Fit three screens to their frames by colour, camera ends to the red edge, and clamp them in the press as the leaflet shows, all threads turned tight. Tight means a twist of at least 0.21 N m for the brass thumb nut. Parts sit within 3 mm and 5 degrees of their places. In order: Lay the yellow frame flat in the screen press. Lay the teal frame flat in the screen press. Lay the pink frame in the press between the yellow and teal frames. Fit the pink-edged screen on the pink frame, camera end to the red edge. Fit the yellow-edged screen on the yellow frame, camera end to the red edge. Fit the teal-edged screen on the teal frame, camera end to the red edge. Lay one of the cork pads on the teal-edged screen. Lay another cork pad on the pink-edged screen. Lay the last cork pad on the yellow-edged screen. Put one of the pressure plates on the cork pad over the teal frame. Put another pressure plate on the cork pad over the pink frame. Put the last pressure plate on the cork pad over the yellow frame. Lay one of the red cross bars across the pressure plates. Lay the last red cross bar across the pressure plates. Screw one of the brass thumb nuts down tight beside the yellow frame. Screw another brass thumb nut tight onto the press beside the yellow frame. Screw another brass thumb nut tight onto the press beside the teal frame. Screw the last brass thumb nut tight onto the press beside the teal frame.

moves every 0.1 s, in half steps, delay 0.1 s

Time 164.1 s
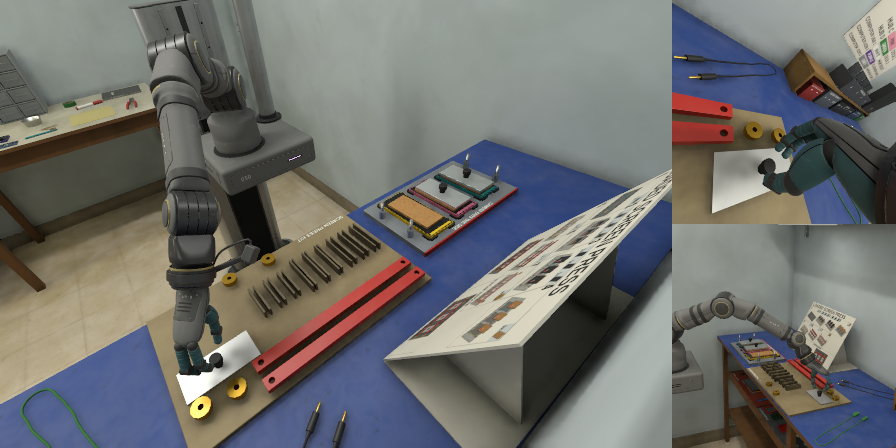C540 R441617313500600500482500402030t512518605i520561606m506561605e427535407

R500524502
R500512500
hold
hold
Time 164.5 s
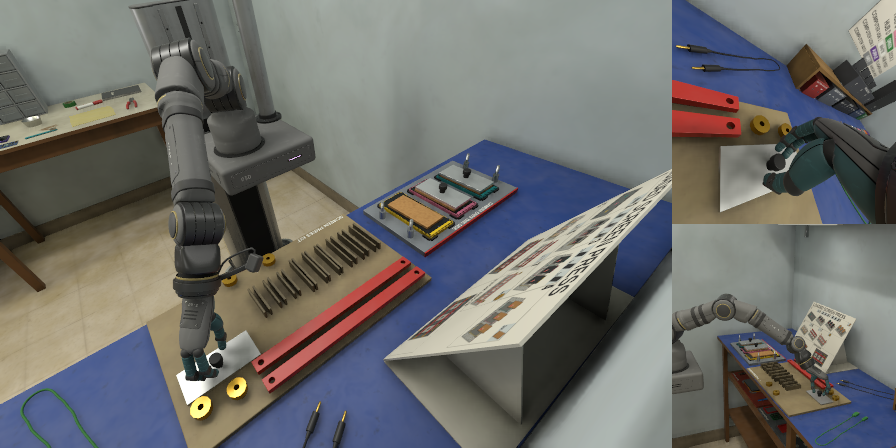C540 R441620313500600500482500402030t512518605i520561606m506561605e427536407

hold
Rt500503500i500496500m500497500
Rt500506500i500494500m500495500
Ri500494500
Rt500505500i500494500m500495500
Rt500505500i500494500m500495500
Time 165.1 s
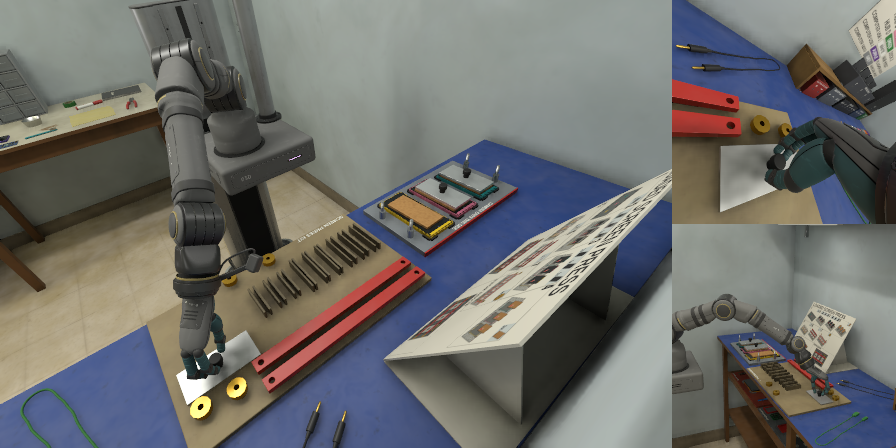C540 R441620313500600500482500402019t513523605i520554606m506556605e427536407

Rt500504500m500495500
Ri500499499m500495500
Rt500505499i499496499m499498499
Rt501511497i499493498m499496498
Rt501513496m499496497
hold
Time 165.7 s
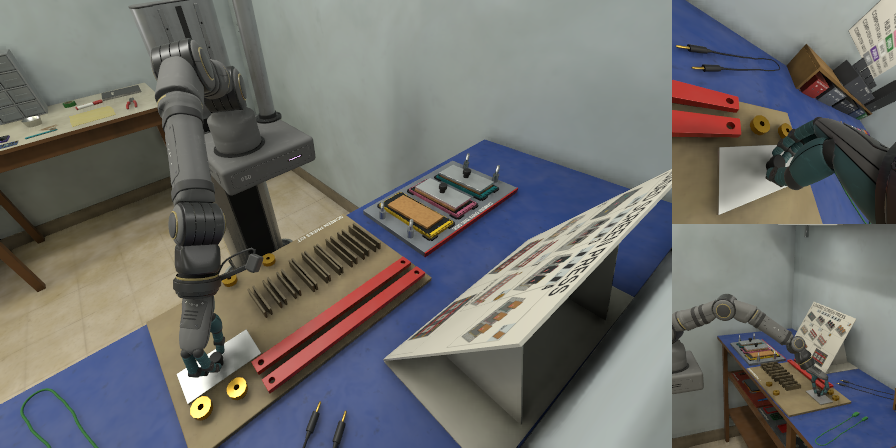C540 R441620313500600500482500402013t512526605i521551606m505552605e427536407

Rt501513496i499492498m500494498
hold
Ri498491497
R500494500t502513496
R500474500t502514496e490488504
R502446500t502515495e486476511
R504418504500498500500e485460519
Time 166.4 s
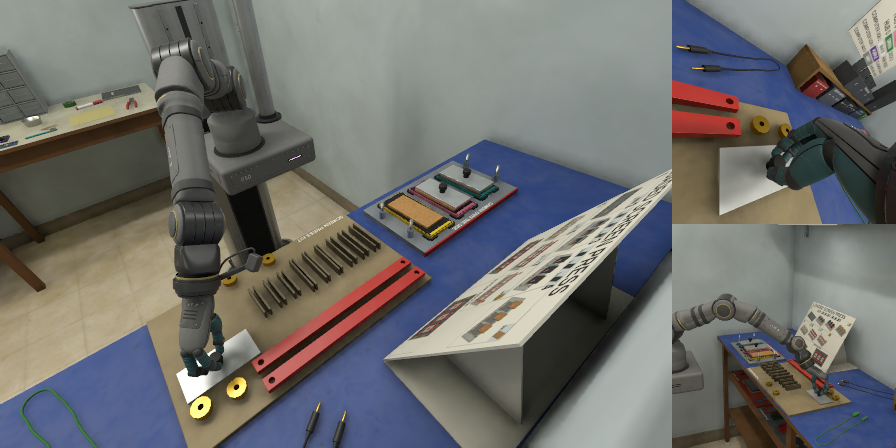C540 R441618313500600500482500402012t512526605i521550606m505552605e426535408

R515408513500494500500m500494497e487450527
R540422536500482500500t502517495i498491497m500493497
R567448561500470500500t502517494i498490496
R588474580500458500500
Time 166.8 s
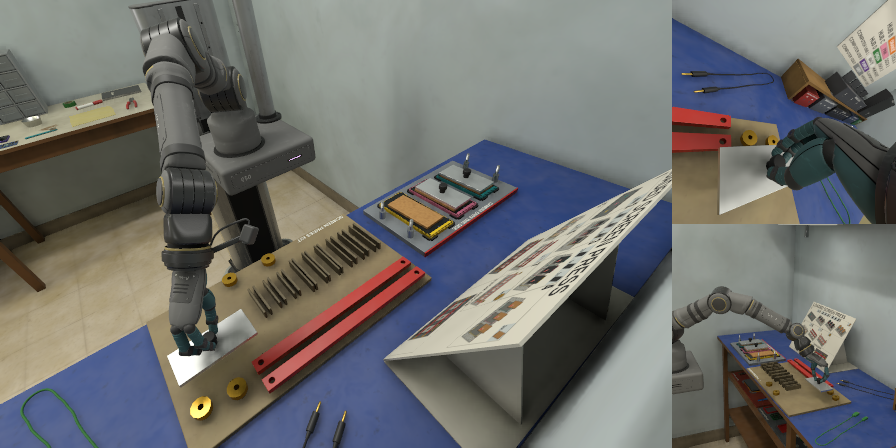C540 R445604317500600500488500401012t512526605i521550606m505552605e425525413

R596488588500454500500
R598494590502454500500
R600494592502454500500
R600496592502452500500
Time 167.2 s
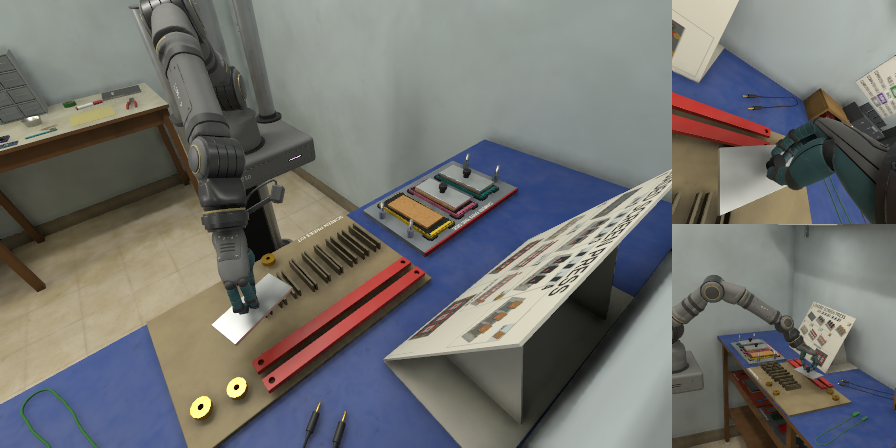C540 R461602332500600500515500401012t512527605i521550606m505552605e426516421

R600496592500452500500
R598496592500452500500
R600496592502454500500e497486516
R598496590502454500500
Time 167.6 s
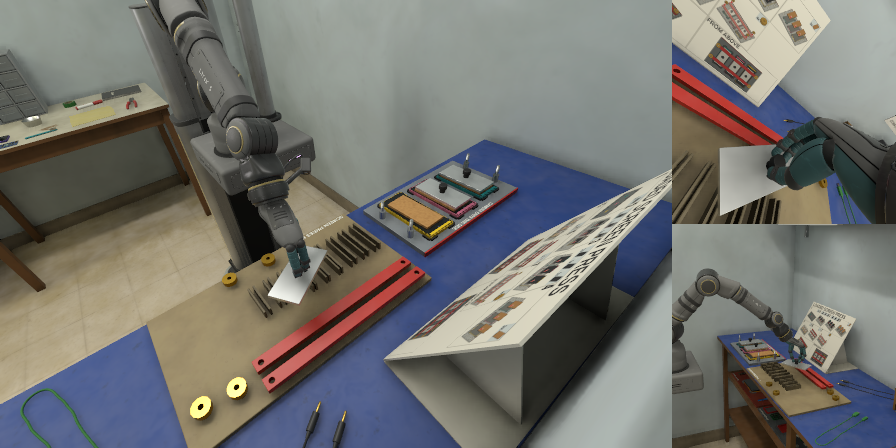C540 R479601348500600499542499409012t512527605i521550606m505552605e427512425

R598496590502454500500
R598494590500452498500
R598494590502452498500
R598496590502452498500
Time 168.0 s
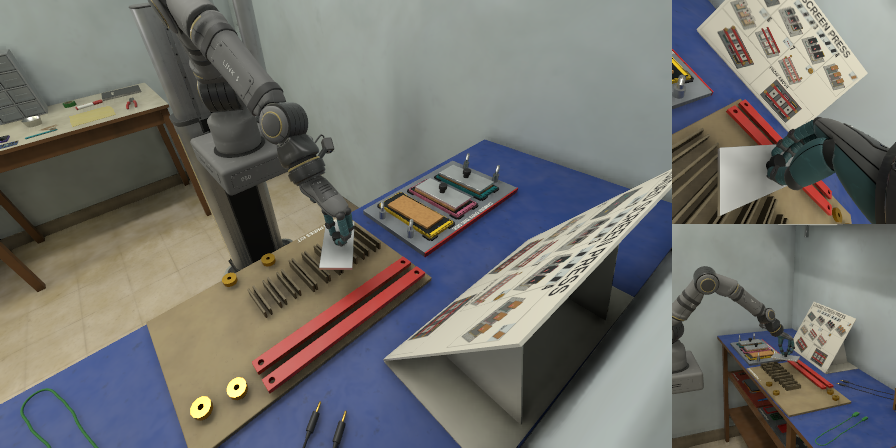C540 R496600364500600499566500425012t512527605i521550606m505552605e428512426

R598496590502454500500
R600496590500454500500
R600494590500454500500
R598496590500454500500e523530473
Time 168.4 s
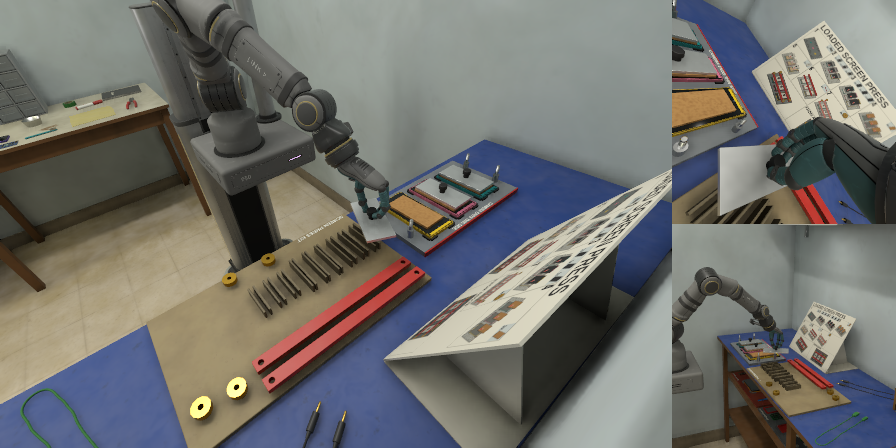C540 R514600379500600500584500446012t512527605i521550606m505552605e432514424

R596496588502454498500e527536471
R592506584502456498500e535542470
R583518576502460498500e545544474
R561542555500472500500e543542478
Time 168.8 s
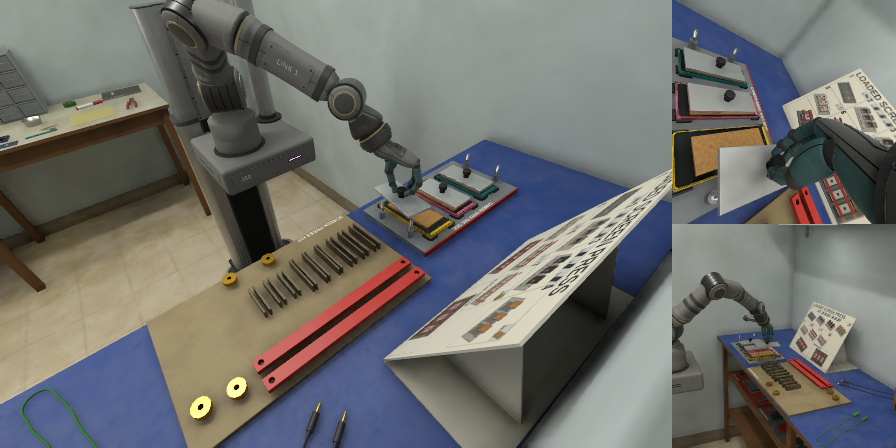C540 R530600395500600500596500471012t512527605i521550606m505552605e437521419

R533558531500484500500e535536484
R510556510
R500542502500498498500
R498524500
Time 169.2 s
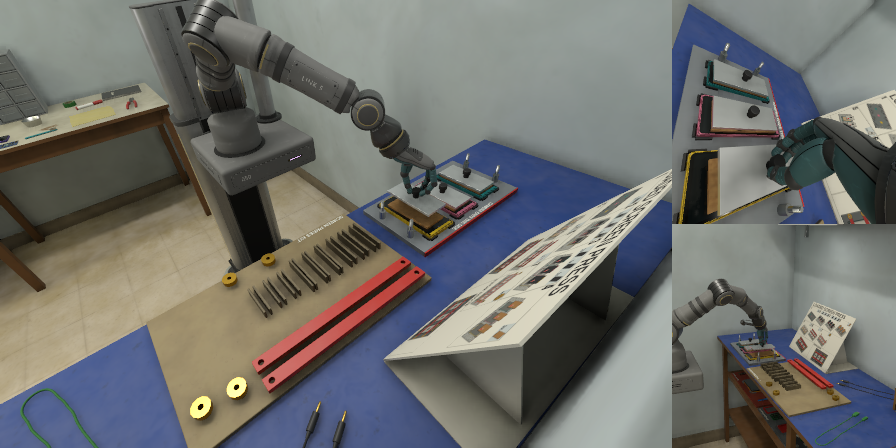C540 R537609400499600500598501481012t512527605i521550606m505552605e443526417

R498514500
hold
hold
hold
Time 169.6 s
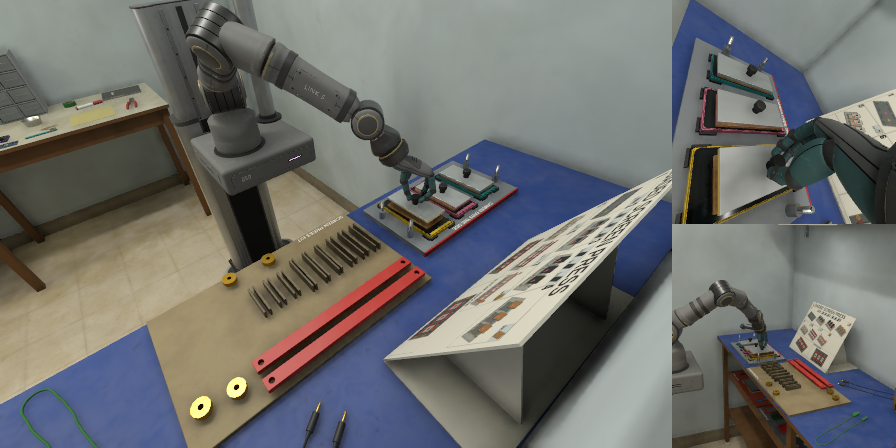C540 R537612401500600500598500481012t512527605i521550606m505552605e443527417

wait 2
R498506498500502500500
R498514496
R500518498500502500500
R500516498500502500500t503517494i497490496
hold
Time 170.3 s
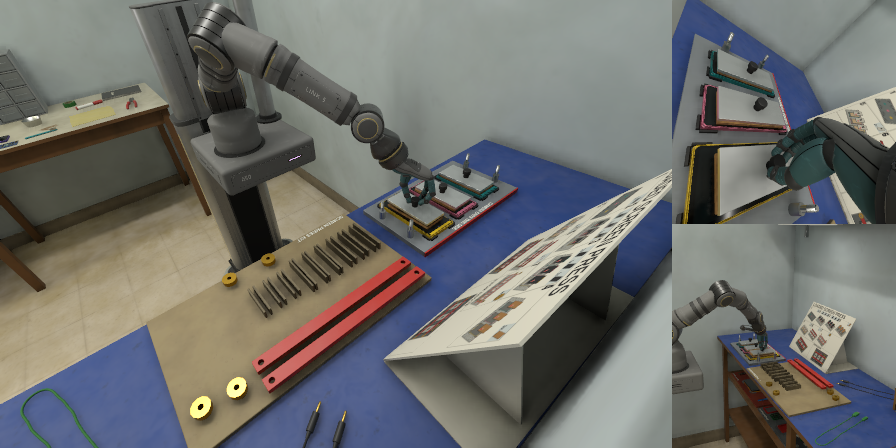C540 R537614400500600500598500480012t512527605i521550606m505552605e445527417

hold
hold
Rt502513496i499492498m500494498
Rt501504499i500497499m500498499
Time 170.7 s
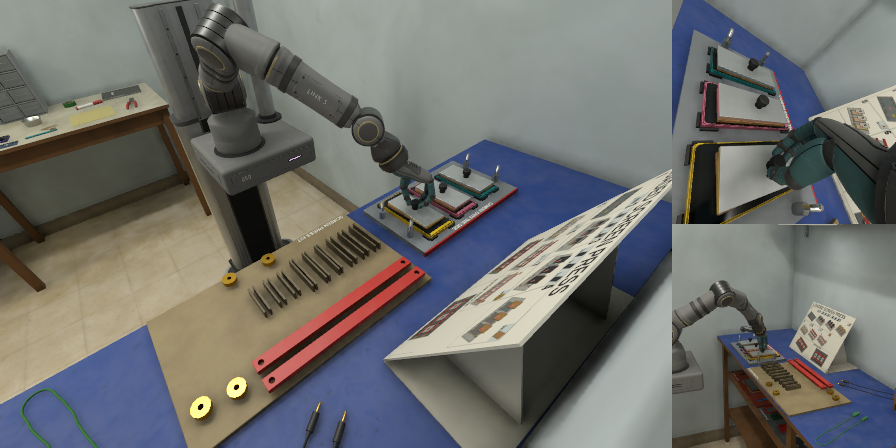C540 R537615400500600500598500480013t513526605i521551606m505552605e445527417

Rt500499500i500501500m500501500
Rt500499500m500501500
Rt500499500i499502500m500502500
Rt500498500i499502500m500503500
Rt500495500i500507500m500506500
Rt500493500i500509500m500507500
Rt500495500i500506500m500505500
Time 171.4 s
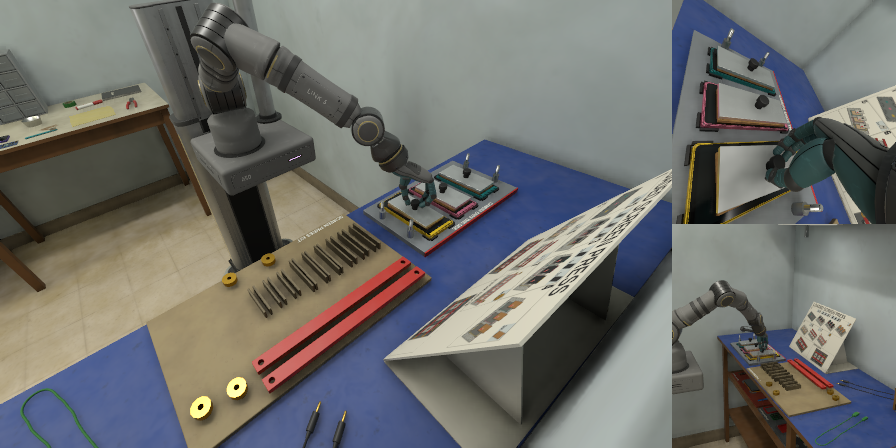C540 R537615400500600500598500480023t513522605i520556606m505557605e445527417

hold
hold
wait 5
R498472498
R496448494500502500500
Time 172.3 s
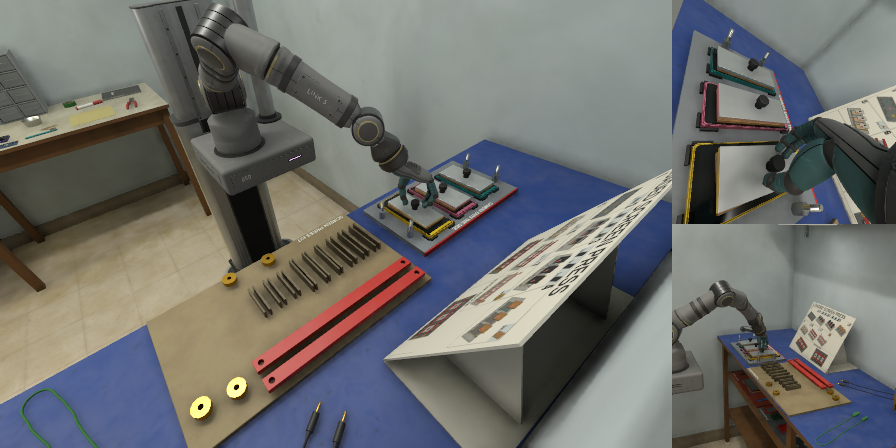C540 R537615400500600500598500480030t513518605i520561606m505561605e445527417

R483432469500508500500
R467438439500516498500
R450462410500524498500
R441486394498530498500
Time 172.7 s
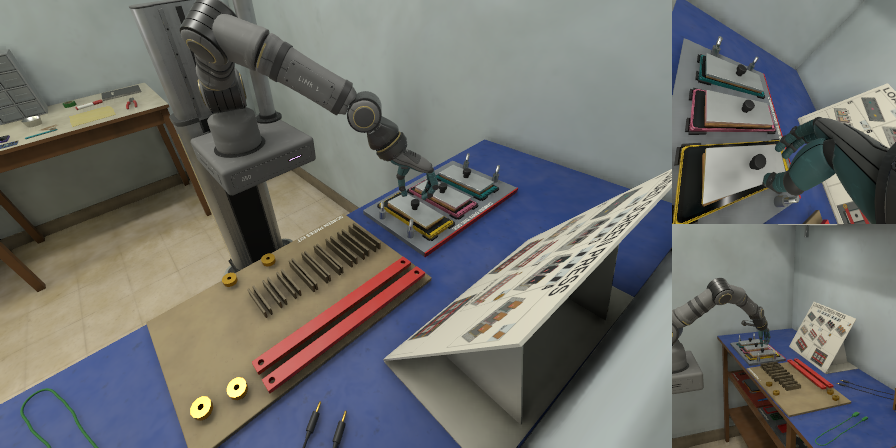C540 R533605394501600500597499474030t513518605i520561606m505561605e438523418

R437504387498532498500
R435510383498534498500
R435510383498534498500
R435510383498534498500e477520479
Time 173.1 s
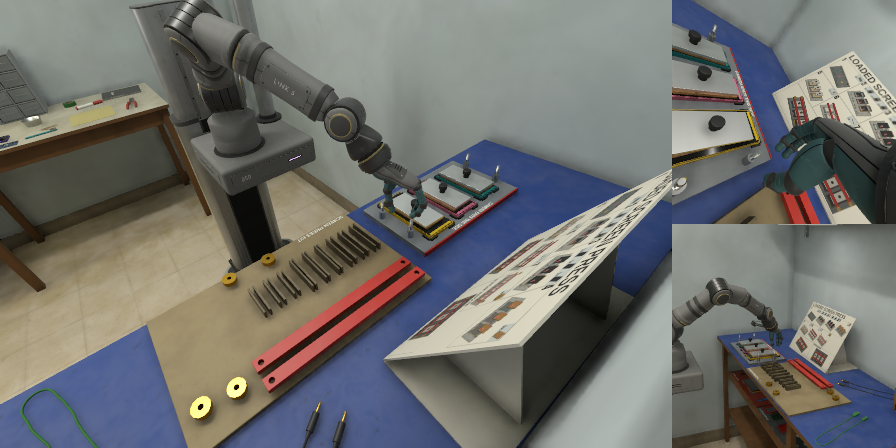C540 R522605374502600499590498456030t513518605i520561606m505561605e434524416

R437510383498532498500e479526477
R437510383498532498500
R435510385498532498500
R435510385498534498500
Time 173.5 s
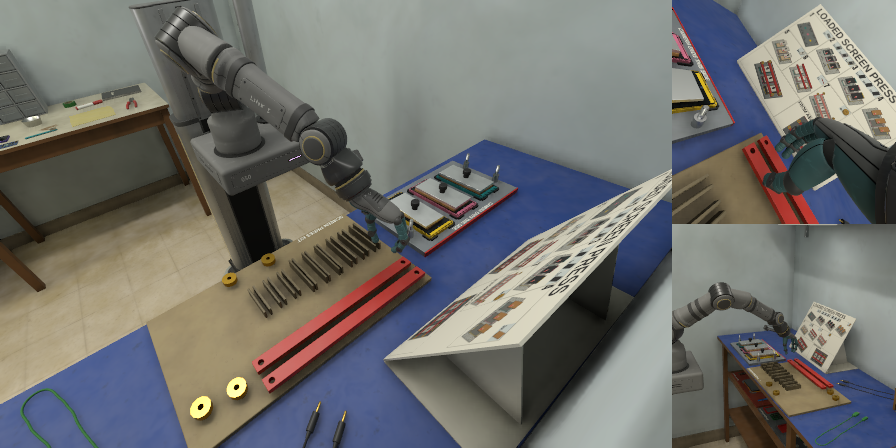C540 R511607354502600498579497439030t513518605i520561606m505561605e431529411

R435508385498534498500
R439510389498532498500
R450520408498526498500
R463530434498518498500
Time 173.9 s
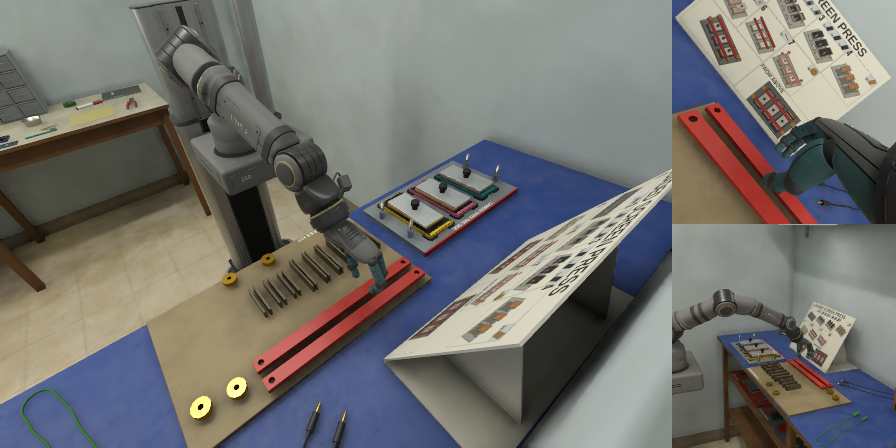C540 R500609334503600497566495425030t513518605i520561606m505561605e430536407

R478534463498510500500
R489528482
R498520494
R500514500
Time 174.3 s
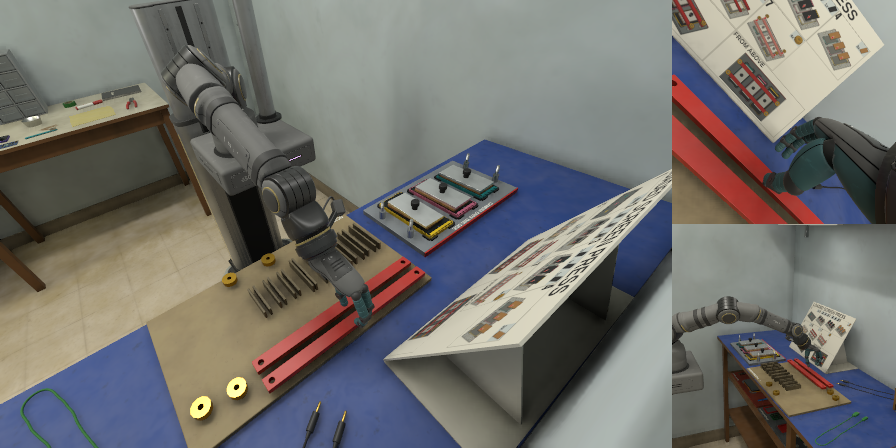C540 R497614327503600496561495421030t513518605i520561606m505561605e431541406

hold
hold
hold
hold
hold
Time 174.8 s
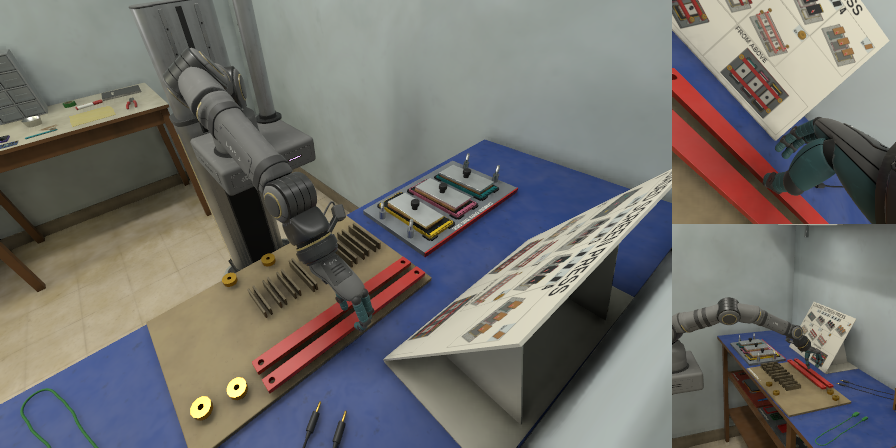C540 R497615327503600496561495421030t513518605i520561606m505561605e432541406

R500512500500502500500
R500524502
R500534502
R498530502
R500520502
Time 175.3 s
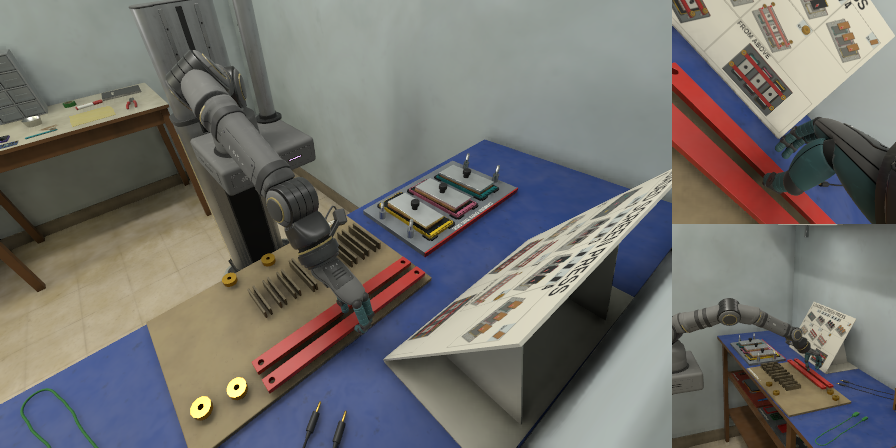C540 R497620328503600496560495420030t513518605i520561606m505561605e433543405

hold
R500502500
hold
hold
Rt500504500i500495500m500497500
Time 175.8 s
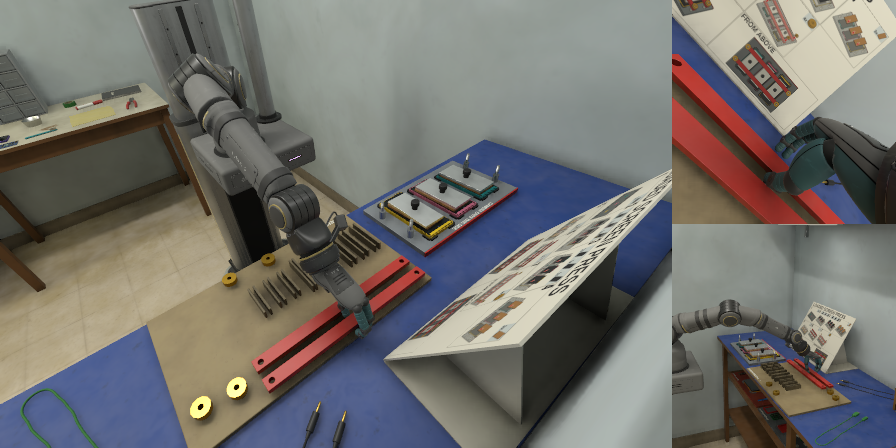C540 R497621328503600496560495420030t513519605i520561606m505561605e433544405

Rt500506500i500493500m500495500
Rt500506500i500493500m500495500
Rt500501500i500493500m500495500
Ri500497500m500495500
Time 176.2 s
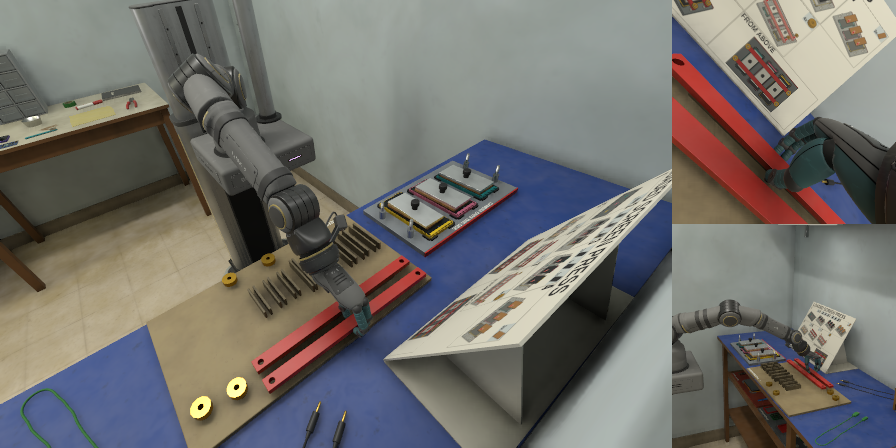C540 R497621328503600496560495420020t513522605i520555606m505556605e433544405

Ri500498499m500495500
Rm500494500
Rt500507499i500494499m500499499
Rt501512497i499492498m500498498
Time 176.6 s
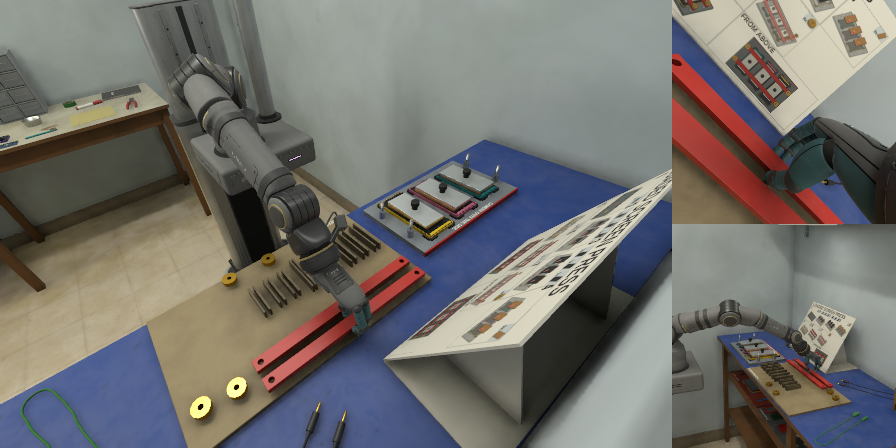C540 R497621328503600496560495420019t513520605i520552606m506552606e433544405

Rt501516496i499491498m500496497
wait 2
Rt501514496m499495498
hold
R500496500
R498478500
R496454504
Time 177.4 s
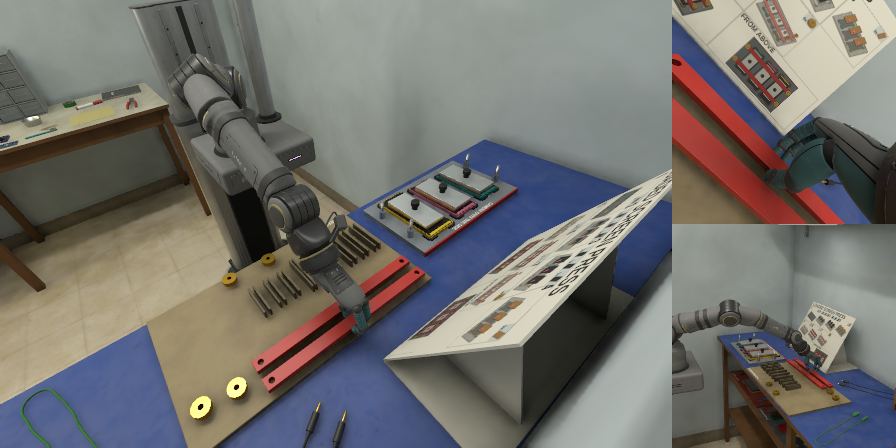C540 R497621328503600496560495420017t513522605i521552606m505553605e433543405

R489424515
R485408531e467430523
R498410552e476420535
R519426573
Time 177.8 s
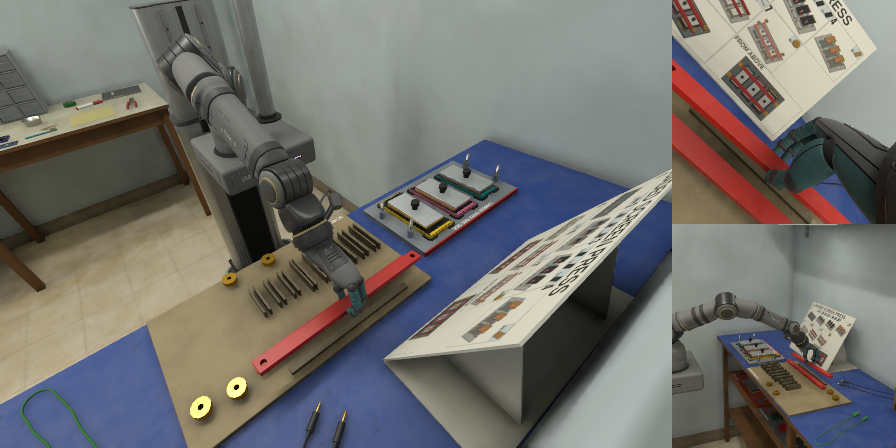C540 R495607332503600495560494420017t512522605i521552606m505553605e429532409

R550454586502502500500
R572476591
R588492592
R590498592
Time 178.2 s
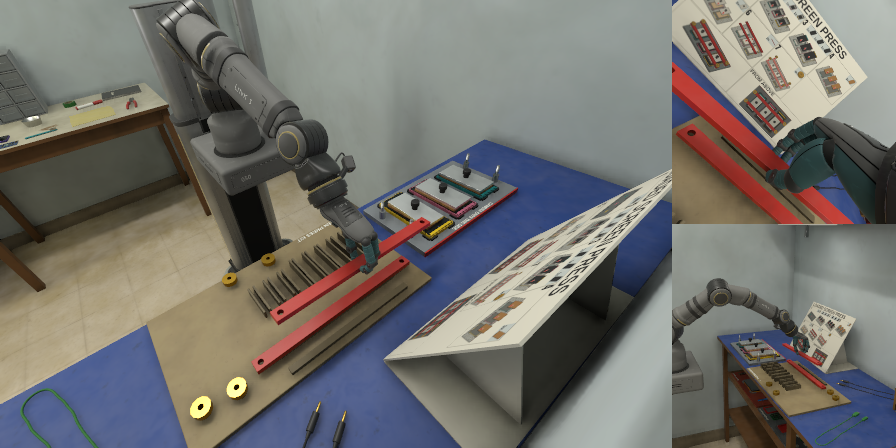C540 R506601347503600496559495420017t512522605i521552606m505553605e435522418

R590498592
R590498590
R590498590
R590498590t503514496
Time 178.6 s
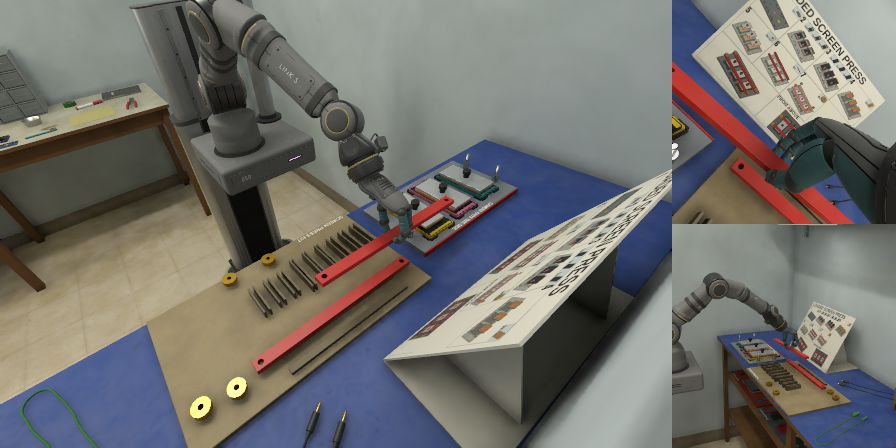C540 R522601363503600496559495420017t512522605i521552606m505553605e447519426

R590498592e554502538
R590498592e552508534
R590498590e549514532
R588496590e552518534
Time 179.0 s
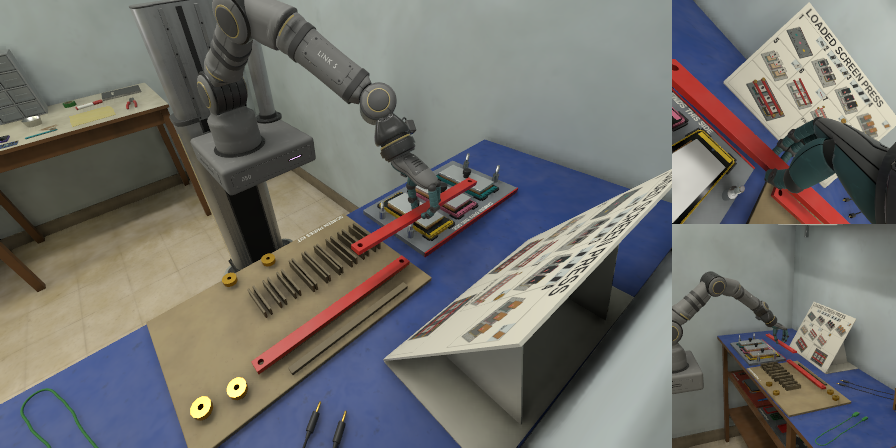C540 R538602379503600496559495420017t513522605i521552606m505553605e456520432

R588496590e552522534
R588498590e554528534
R588500588e555536532
R584504584500502500500e553542532
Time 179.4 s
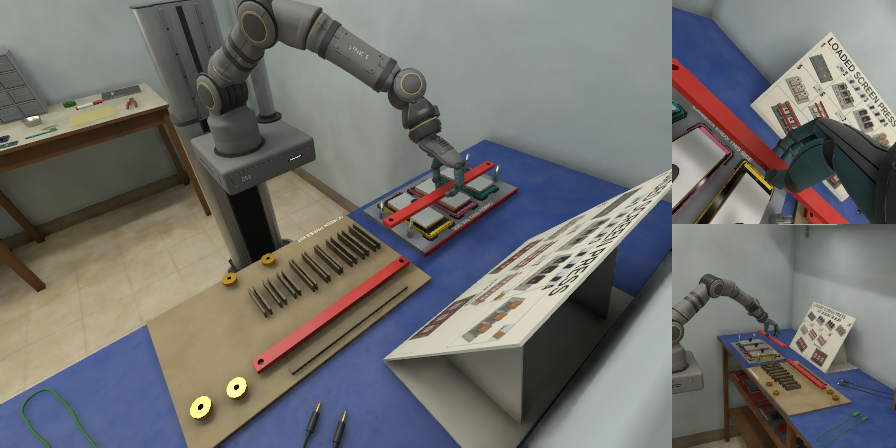C540 R554602395503600496559495420017t513522605i521552606m505553605e465525438

R565518567e545542526
R544532546e537540518
R521536521i498491497
R508528508
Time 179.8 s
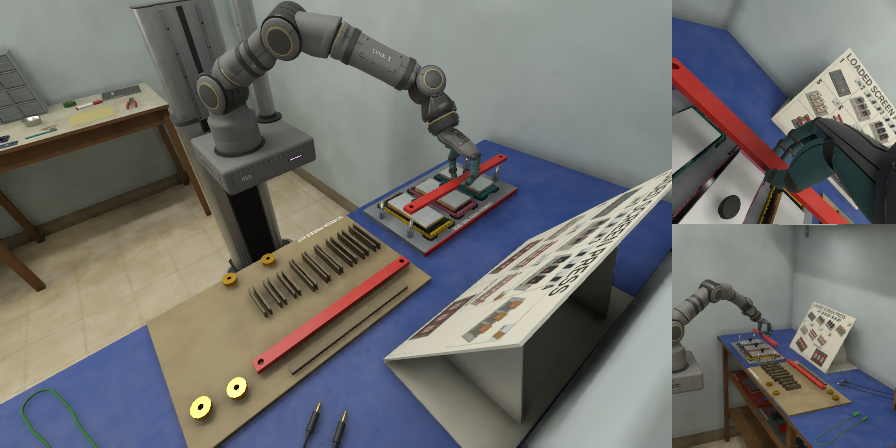C540 R563606405502600496558496419017t513522605i521552606m505553605e473532442

R500516500
R498510498
hold
hold
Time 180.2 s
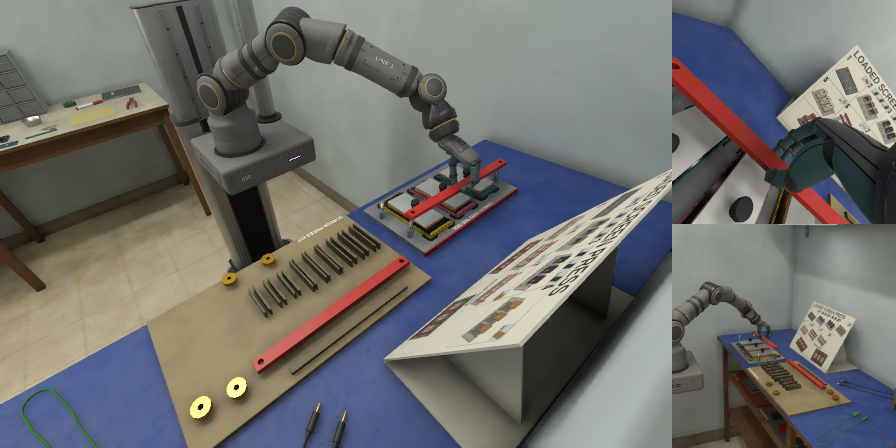C540 R563609405503600496559495419017t513522605i521552606m505553605e473533442

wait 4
R498498500
R496498500500500498500
R496500500502500496500
R496502500
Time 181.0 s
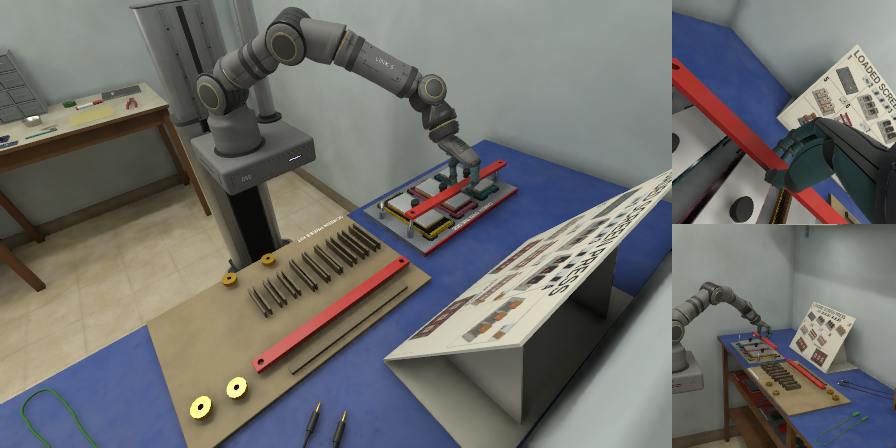C540 R563609405503600496558495419017t513522605i521552606m505553605e473533442

R496504500504498496500
R496508500
R496508498
R498508498
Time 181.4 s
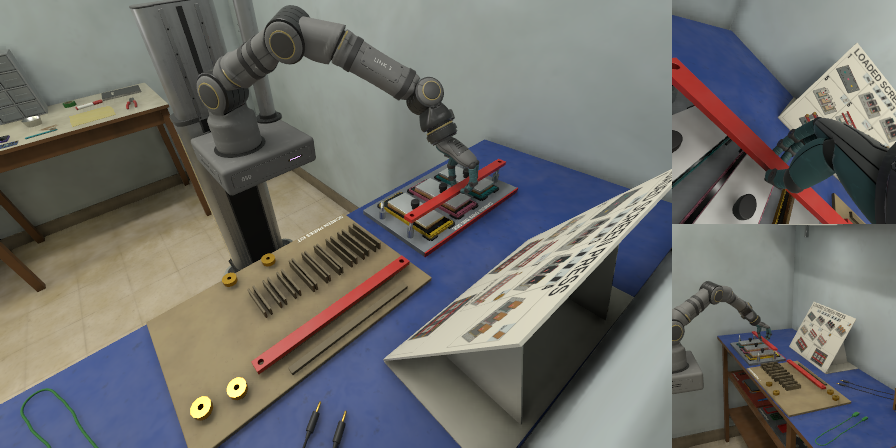C540 R563610405505600498559495419017t513522605i521552606m505553605e473532441

R498506498
R500504500
hold
hold
